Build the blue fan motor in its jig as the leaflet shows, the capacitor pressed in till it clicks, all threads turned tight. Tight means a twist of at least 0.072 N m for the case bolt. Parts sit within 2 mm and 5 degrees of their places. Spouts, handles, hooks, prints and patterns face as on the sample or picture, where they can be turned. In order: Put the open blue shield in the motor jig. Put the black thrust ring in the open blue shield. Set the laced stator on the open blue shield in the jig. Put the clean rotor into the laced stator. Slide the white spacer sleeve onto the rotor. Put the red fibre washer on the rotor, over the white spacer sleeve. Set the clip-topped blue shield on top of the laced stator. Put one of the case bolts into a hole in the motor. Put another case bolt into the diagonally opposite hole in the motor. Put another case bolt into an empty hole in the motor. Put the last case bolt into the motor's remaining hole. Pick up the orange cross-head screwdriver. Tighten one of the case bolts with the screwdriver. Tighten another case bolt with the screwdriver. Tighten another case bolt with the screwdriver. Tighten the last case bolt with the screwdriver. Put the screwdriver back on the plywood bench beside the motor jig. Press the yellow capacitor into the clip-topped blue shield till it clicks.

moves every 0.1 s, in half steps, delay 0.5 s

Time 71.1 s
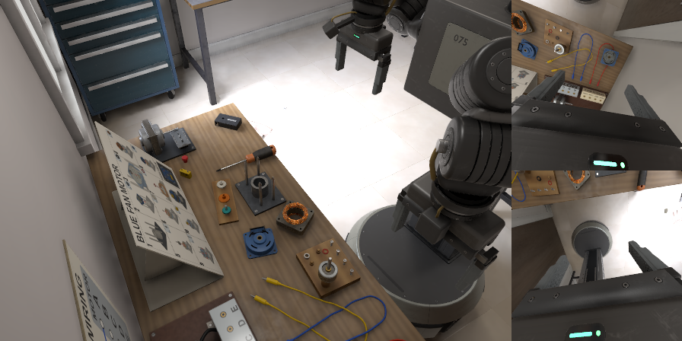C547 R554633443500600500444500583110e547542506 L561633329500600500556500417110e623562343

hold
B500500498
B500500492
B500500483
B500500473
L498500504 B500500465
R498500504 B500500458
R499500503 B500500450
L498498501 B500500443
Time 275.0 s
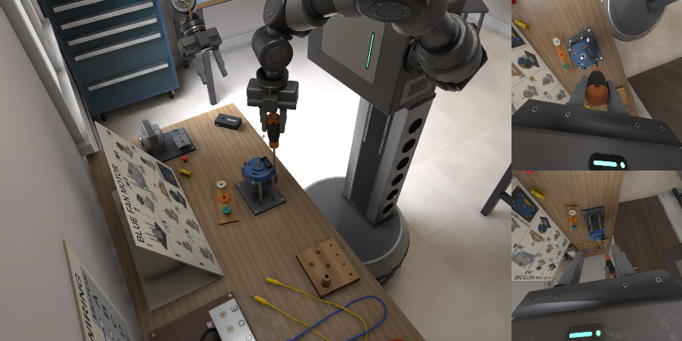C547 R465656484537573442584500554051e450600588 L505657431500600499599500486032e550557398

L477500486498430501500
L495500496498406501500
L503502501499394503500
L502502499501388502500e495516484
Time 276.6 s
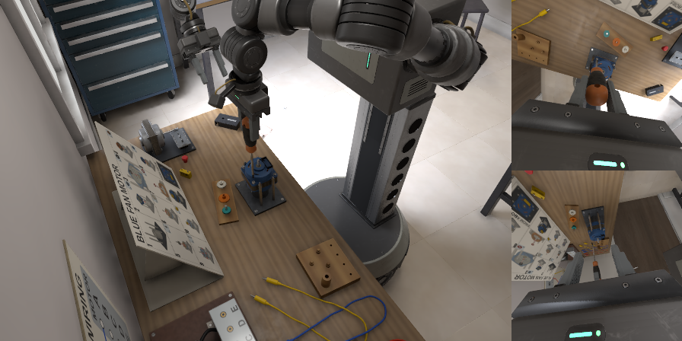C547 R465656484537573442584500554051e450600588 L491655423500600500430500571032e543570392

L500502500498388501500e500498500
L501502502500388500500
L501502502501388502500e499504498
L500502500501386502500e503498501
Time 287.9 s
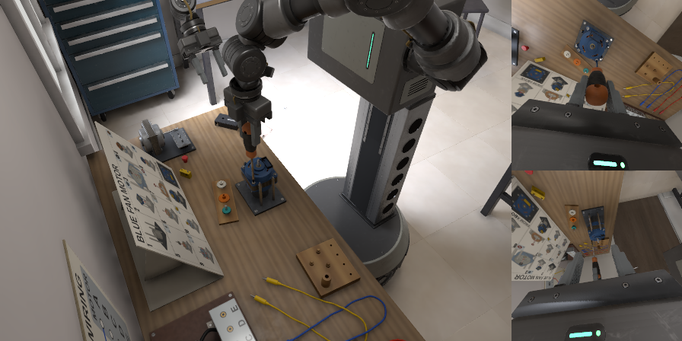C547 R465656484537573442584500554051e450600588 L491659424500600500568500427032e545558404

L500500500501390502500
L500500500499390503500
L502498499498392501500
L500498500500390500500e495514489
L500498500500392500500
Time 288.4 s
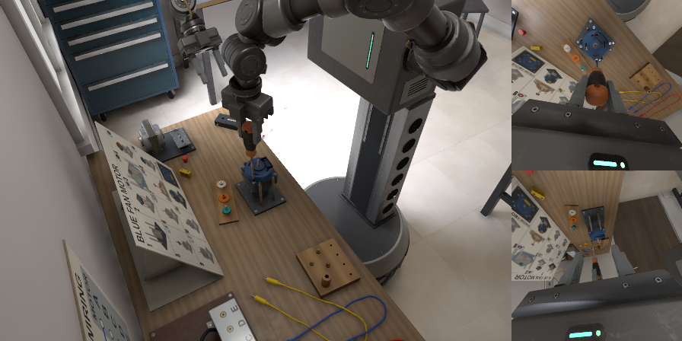C547 R465656484537573442584500554051e450600588 L491658424500600499591499458032e545560402

L500500500501390502500
L502500499501390502500
L502500499500390500500
L501500502500390500500e495514492
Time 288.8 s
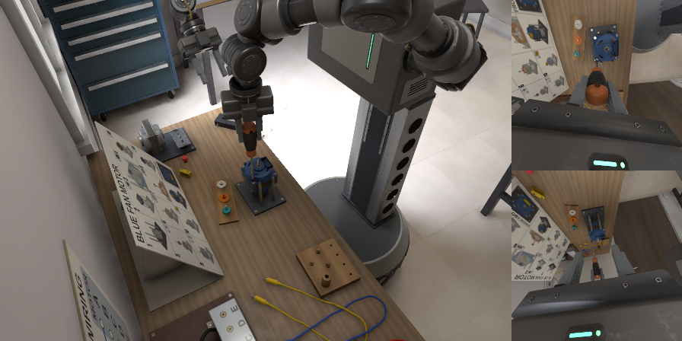C547 R465656484537573442584500554051e450600588 L491658423500600499594500534032e544564398

L501498502498390501500
L501498502498390501500
L501498502500390500500
L500500500501390502500
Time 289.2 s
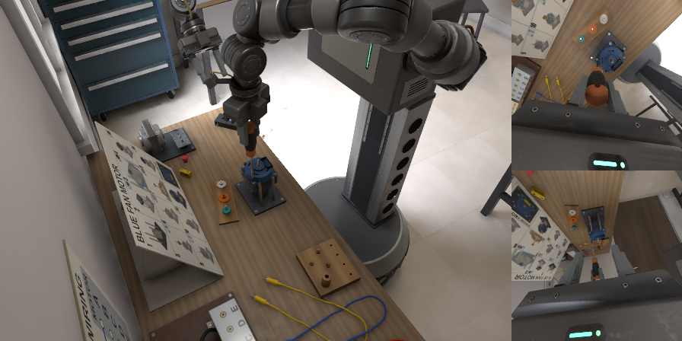C547 R465656484537573442584500554051e450600588 L491658423500600500543500590032e543568394

L500500500501390502500e500504496
L500500500500390500500e502494503
L501498502500390500500
L501498502500392500500e500500500
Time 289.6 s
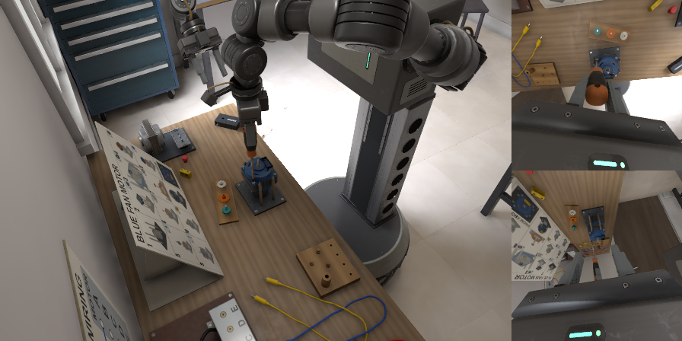C547 R465656484537573442584500554051e450600588 L491658424500600499466501594032e542571392

L500500500500390500500e501496502
L502500499500390500500
L500498500498390501500e501496502
L500498500498392501500e502494503
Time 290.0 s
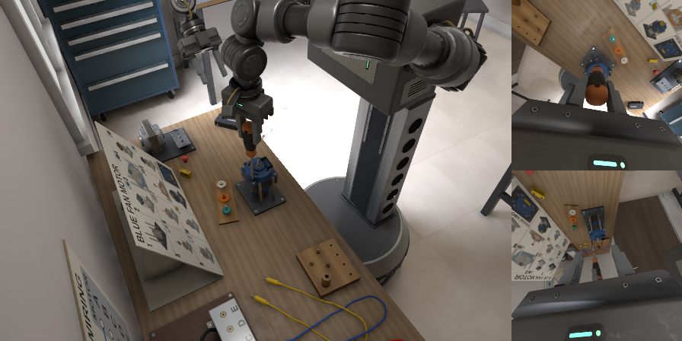C547 R465656484537573442584500554051e450600588 L491658424500600500410500543032e541572391

L501500502500400500500
L501502502501418502500
L500504500501464502500
L502506499500516500500
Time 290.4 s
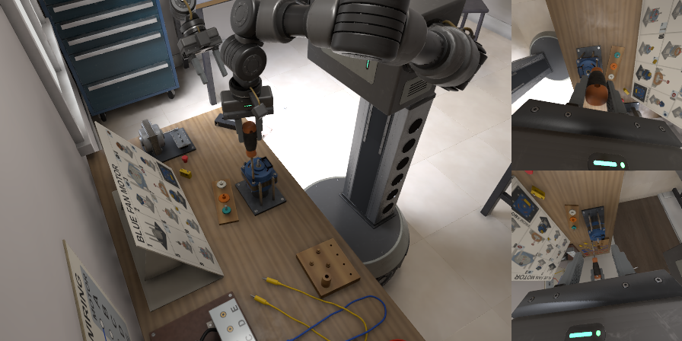C547 R465656484537573442584500554051e450600588 L491658424500600500406500467032e541572391

L500504500500564500500
L500504500500596500500
L500502500499612498500
L500502500499612498500
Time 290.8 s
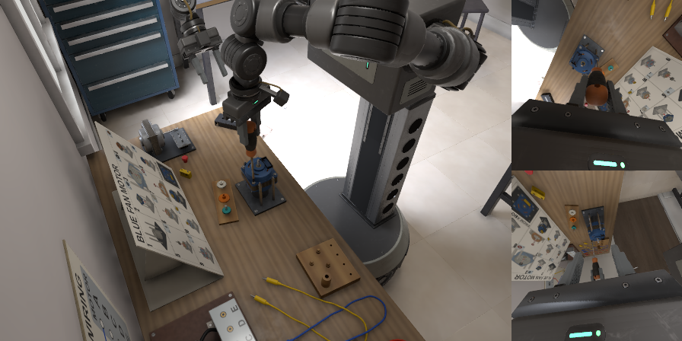C547 R465656484537573442584500554051e450600588 L491659424500600499444499417032e541574390

L502502499500612500500e506482513
L502502499500612500500
L502502499500612500500
L500502500499612498500
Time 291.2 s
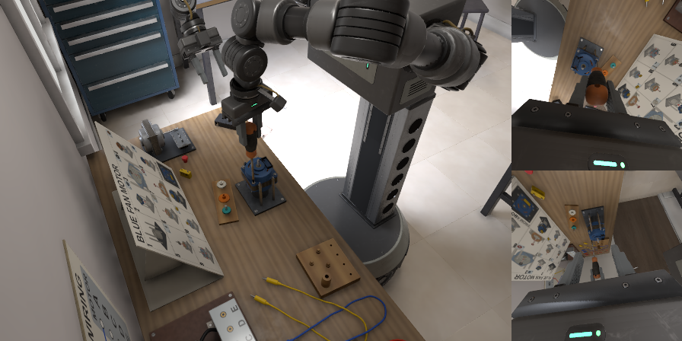C547 R465656484537573442584500554051e450600588 L491659424500600499412500453032e541572391

L499502498499614498500e503480517
L500502500499614498500
L500502500500612500500
L500502500500612500500e504482518
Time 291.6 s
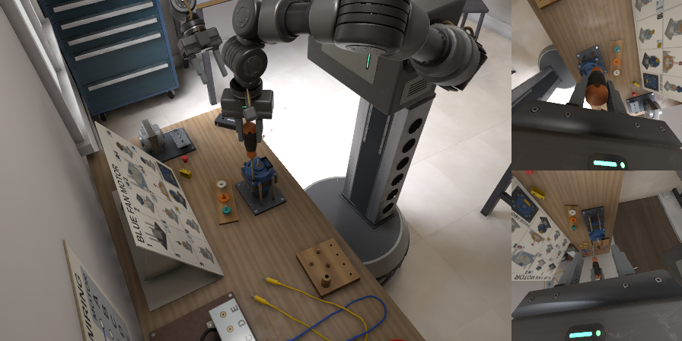C547 R465656484537573442584500554051e450600588 L491659424499600499405500531032e543569394

L499502498501614497500
L500502500499614498500
L500502500500612500500
L500502500500612500500e504482521
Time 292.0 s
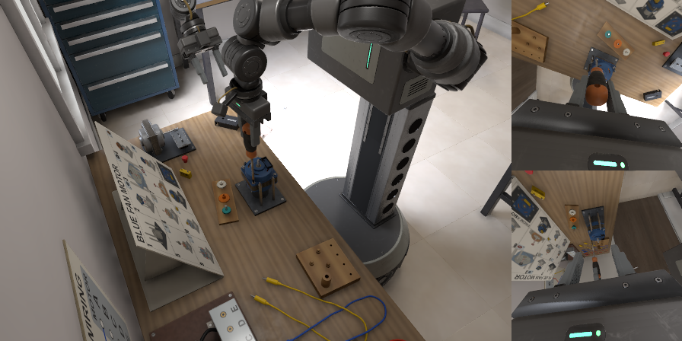C547 R465656484537573442584500554051e450600588 L491659424500600499456501590032e543565397

L500502500500614500500e501492509
L500502500500612500500
L499502498499612498500e497506495
L499502498501612497500
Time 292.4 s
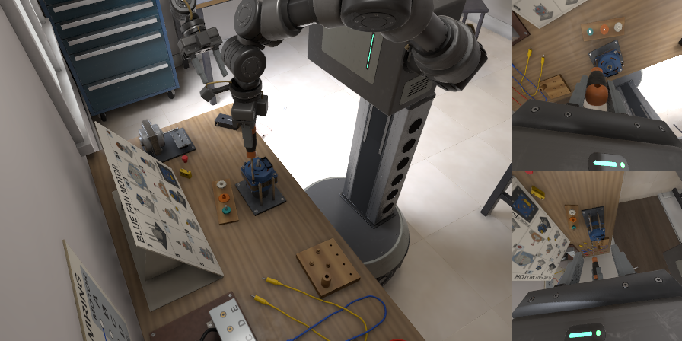C547 R465656484537573442584500554051e450600588 L491659424500600499534501594032e544562400

L500502500502612499500e499500503
L500502500500612500500
L500502500500612500500
L500502500500606500500
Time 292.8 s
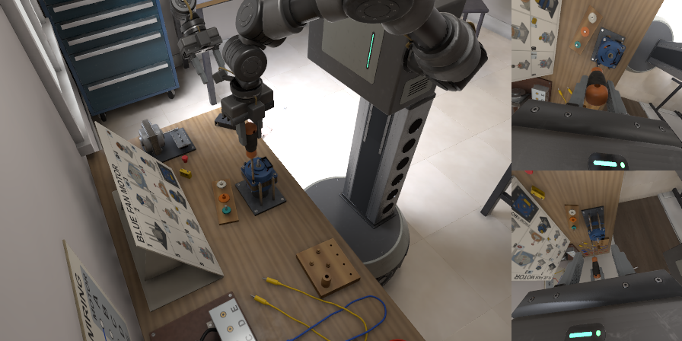C547 R465656484537573442584500554051e450600588 L491659424500600499592500540032e545560402

L500502500500568500500
hold
L500502500500504500500
hold
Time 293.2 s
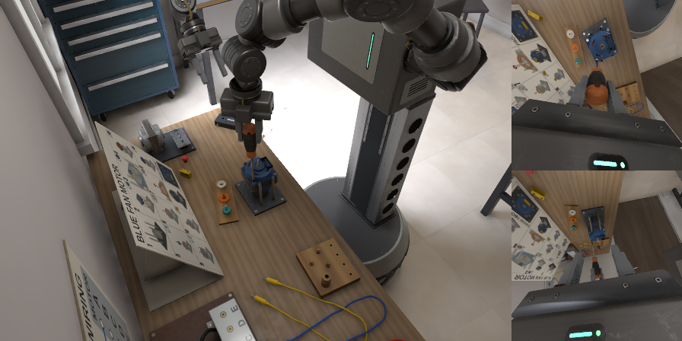C547 R465656484537573442584500554051e450600588 L491659424500600499592500462032e545559404

hold
L500496500500500500500
L500492500500494500500
L500492500500458500500
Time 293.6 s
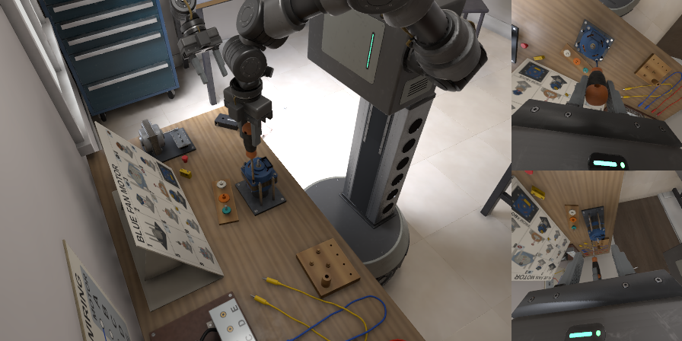C547 R465656484537573442584500554051e450600588 L491659424500600499570500428032e545558405

L500496500500416500500
L499498498500394500500
L499500498501390502500
L500500500501390502500
L501500502500390500500
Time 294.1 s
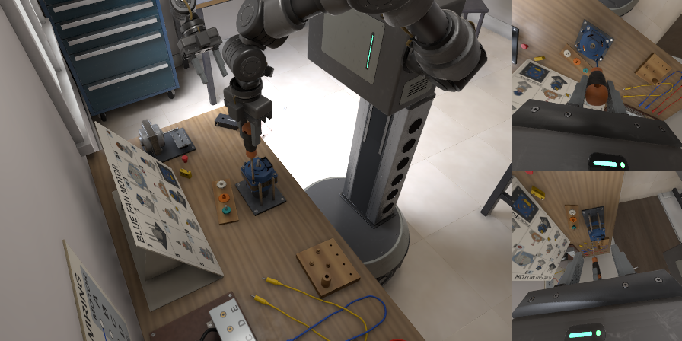C547 R465656484537573442584500554051e450600588 L491659424500600499572500431032e546558405

L500498500500390500500e495514489
L502498499498392501500
L502498499498390501500
L502500499500390500500
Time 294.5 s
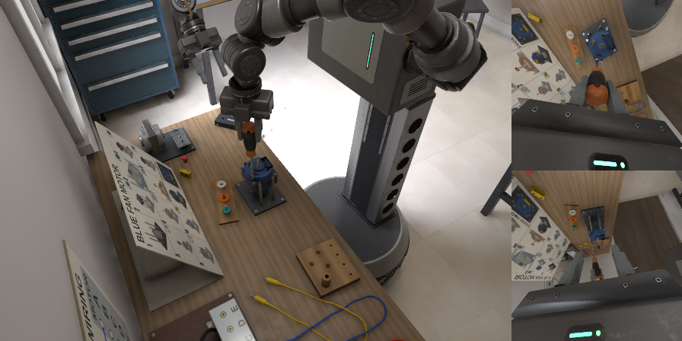C547 R465656484537573442584500554051e450600588 L490658423500600500600500498032e545562400

L500500500501392502500
L500500500501390502500e496514486
L501500502500390500500
L501498502500390500500
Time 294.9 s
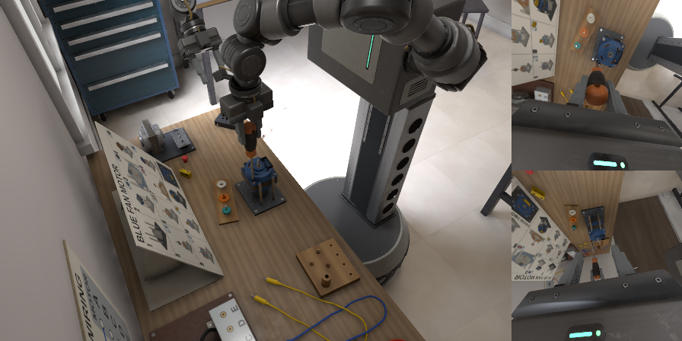C547 R465656484537573442584500554051e450600588 L491658423500600499572501569032e544565397

L501498502498390501500
L500500500498390501500
L500500500500390500500e495516492
L501500502501390502500e501502497
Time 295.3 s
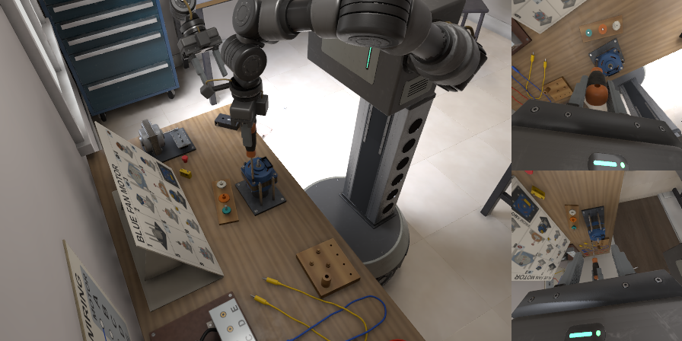C547 R465656484537573442584500554051e450599588 L491659423500600500503500600032e543568394

L501498502501390502500e503496501
L501498502500390500500
L500498500500392500500e499498503
L500500500500390500500e500496504
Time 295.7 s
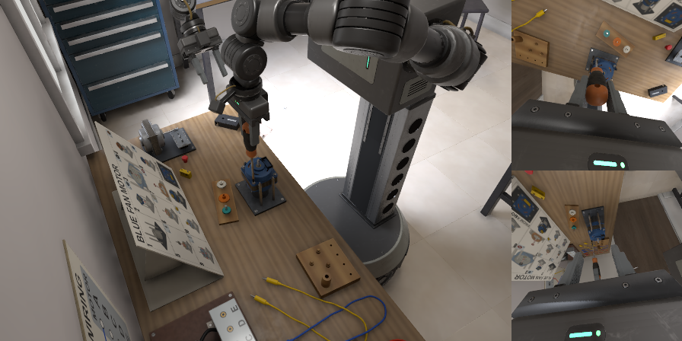C547 R465656484537573442584500554051e450600588 L491658423500600499431501573032e541572391

L500500500500390500500
L501498502500392500500e501498502
L500500500500402500500
L500502500498418501500e499500498
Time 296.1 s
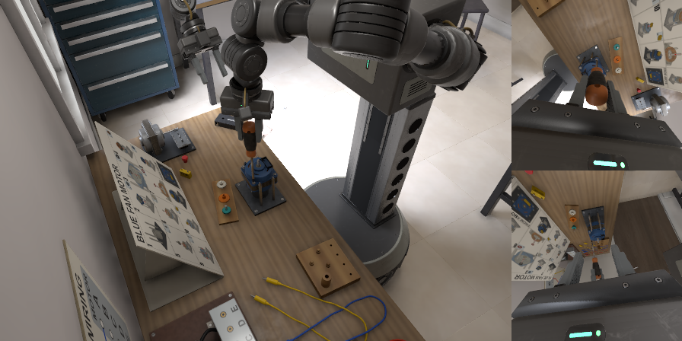C547 R465656484537573442584500554051e450600588 L491658424500600500400500503032e541572391

L500504500500464500500
L500504500500514500500
L503504501500564500500
L503502501500596500500e506484510
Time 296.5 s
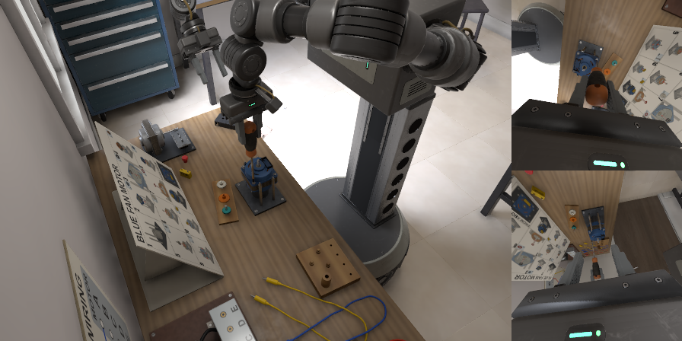C547 R465656484537573442584500554051e450600588 L491658424500600500426500433032e541572392

L502502499500612500500
L500502500499614498500
L500502500499614498500
L500502500499612498500
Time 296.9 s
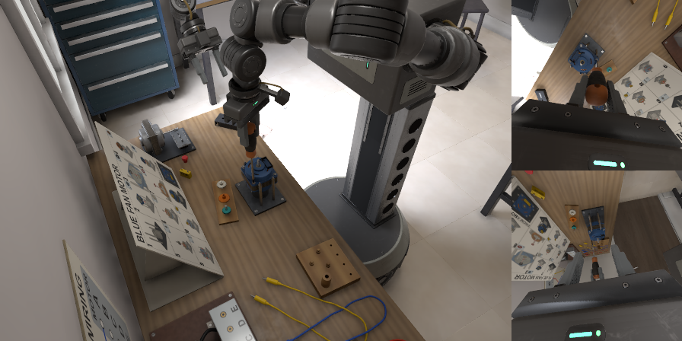C547 R465656484537573442584500554051e450599588 L490659424500600499437500423032e541572392

L501502497502612499500
L502502499502614499500
L502502499500614500500
L500502500499614498500e503480519
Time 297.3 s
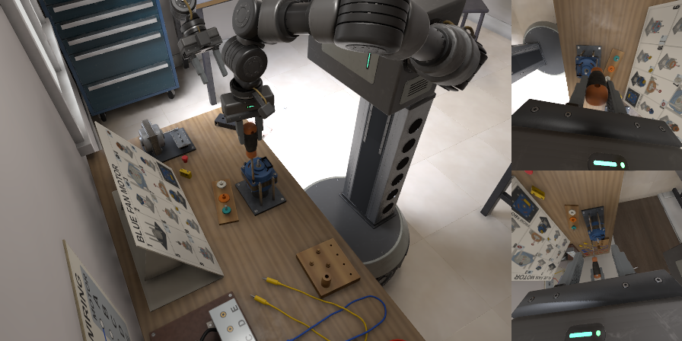C547 R465656484537573442584500554051e450600588 L491659424500600499400500490032e542569394

L500502500499614498500
L500502500499614498500
L500502500500614500500e506482520
L499502498502614499500
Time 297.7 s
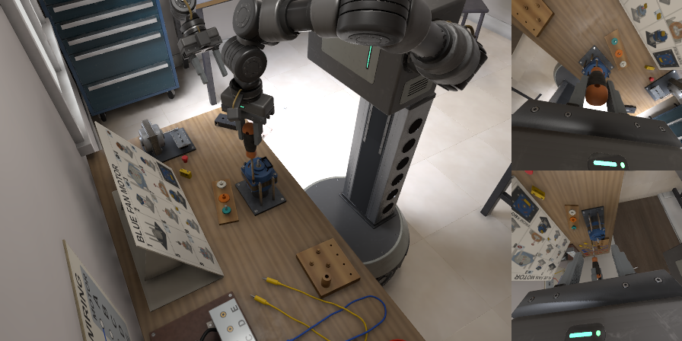C547 R465656484537573442584500554051e450600588 L491659424500600500424500565032e543566396

L499502498500612500500
L500502500500614500500e499496506
L500502500499614498500
L499502498499614498500e498504497
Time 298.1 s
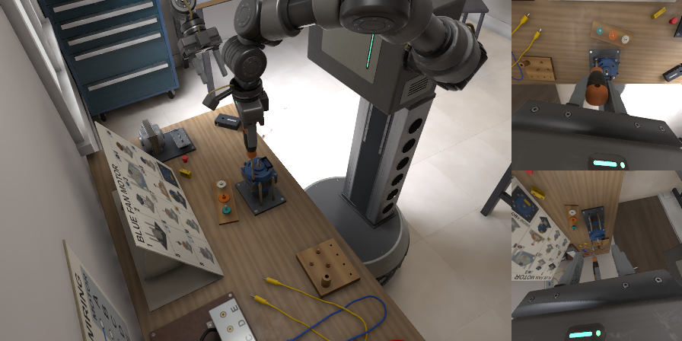C547 R465656484537573442584500554051e450600588 L491659424500600499495501600032e544562400

L499502498500612500500
L499502498500612500500e500500500
L500502500500614500500e499502498
L500502500500614500500e499504498
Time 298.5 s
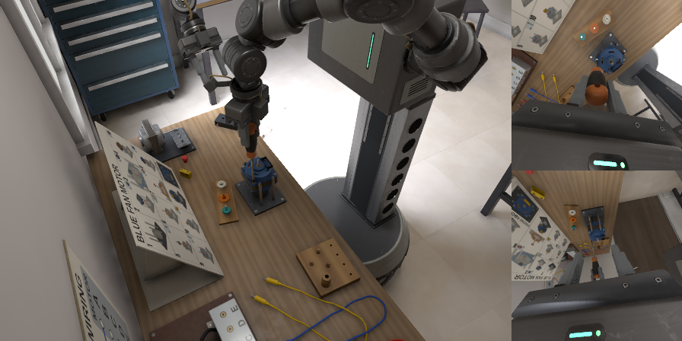C547 R465656484537573442584500554051e450599588 L491659424500600499569501572032e545560402

L500502500499614498500
L500502500501604497500
L500502500500568500500
L500502500500528500500
